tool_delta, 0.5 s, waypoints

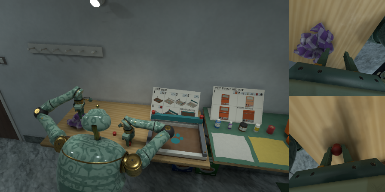R -114 1014 1005, 1 100 0, 41 0 91, 30. L -492 857 1151, -1 100 -1, 1 -1 -100, 46. Base. Camera 1834, 0 51 86, 100 0 0

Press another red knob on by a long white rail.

R494500470500500501470 L500500500 B500500500
